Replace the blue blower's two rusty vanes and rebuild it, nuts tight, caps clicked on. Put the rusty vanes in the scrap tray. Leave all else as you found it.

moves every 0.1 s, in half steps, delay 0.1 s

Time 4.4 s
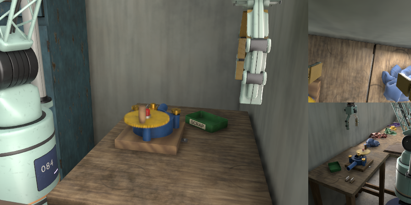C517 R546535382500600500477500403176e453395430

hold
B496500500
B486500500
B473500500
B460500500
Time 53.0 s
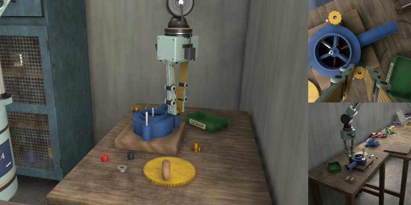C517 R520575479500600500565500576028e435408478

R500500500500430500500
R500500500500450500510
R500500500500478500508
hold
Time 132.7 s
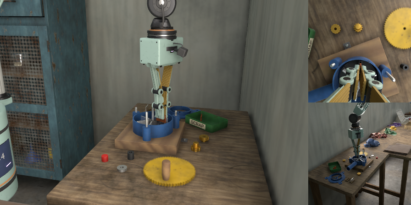C517 R507574467501600500433500426003e428403472

R540458525501514502500
R566474540501520502500
R579488550500522500500
R587504554500522500500
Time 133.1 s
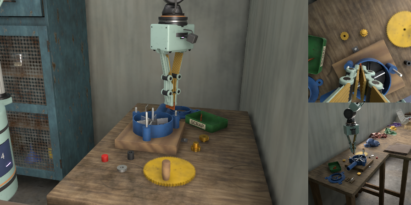C517 R517566473499600500425499434003e427403474

R587510554501522497500
R587518554501522496500
R584524552501522496500
R582532553501524496500
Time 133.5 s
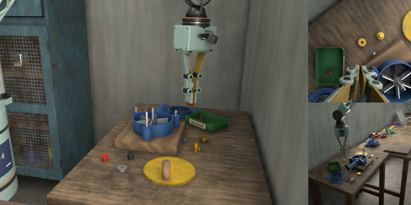C517 R535568484498600499415498448003e440412481

R581538549501524496500
R576546547503522495500
R566554540503520495500
R545550527503516495500
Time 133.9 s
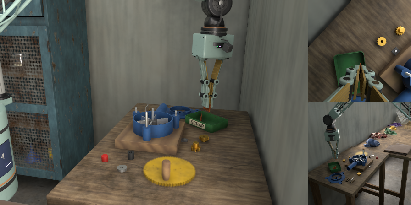C517 R552576494498600499407498463003e453425487

R524542515501512496500
R508524506
hold
hold
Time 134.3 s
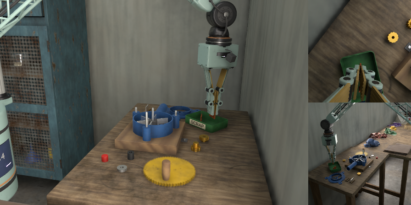C517 R556583497499600500405499470003e460432489

hold
R499512498
R497524499
R497536499
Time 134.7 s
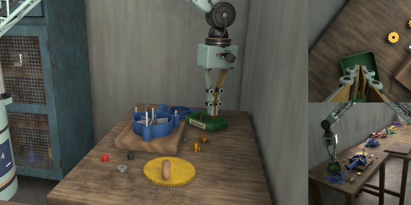C517 R556584497500600500405500470003e460432489

R500538500
R502532499
R500520500
hold
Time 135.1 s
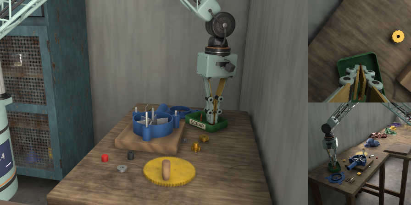C517 R556592497499600500405499470003e463436489

hold
hold
R500502500500500500516
hold
hold
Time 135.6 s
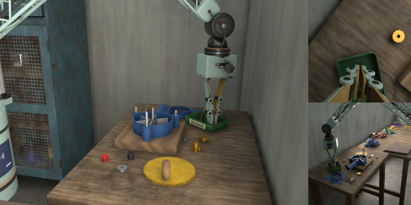C517 R556592497500600500405500470003e463436489

hold
hold
hold
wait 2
R500478500
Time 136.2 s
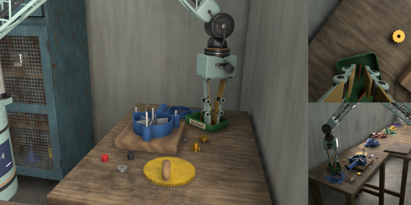C517 R556592497500600500405500470022e463436489

R497454503500502500500
R478436516500508500500
R456438531500514500500
R435446546500518500500
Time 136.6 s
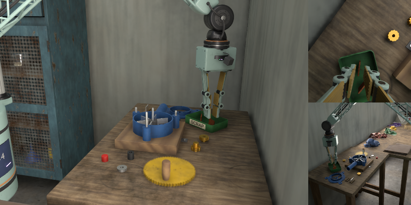C517 R554584498500600500404500472022e458431489

R421460555501520502500
R414474560499520503500
R410482561499518503500
R409488563501518504500
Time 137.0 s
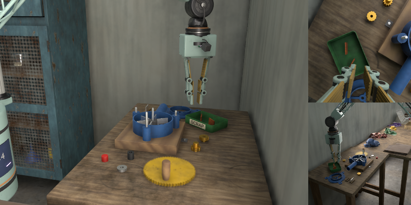C517 R538575509502600500401502486022e445418495

R411494563501520504500
R411500563501520504500
R409506563501518504500
R410512561501518504500
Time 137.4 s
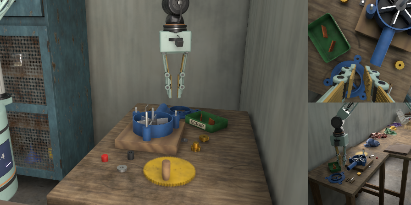C517 R519573523502600499400502501022e433409502

R412520560502518506500
R418532558502518506500
R426544551501518504500
R449548536501514504500
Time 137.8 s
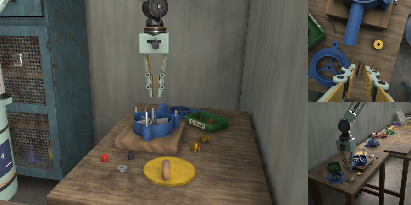C517 R500577536501600499401502515022e425405510

R472542518503510503500
R491526505
R498510501
hold
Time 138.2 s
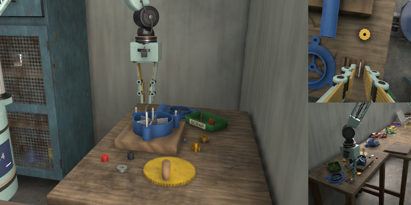C517 R492586541501600499403501523022e426407514

hold
R501516502
R501532502
R501538502
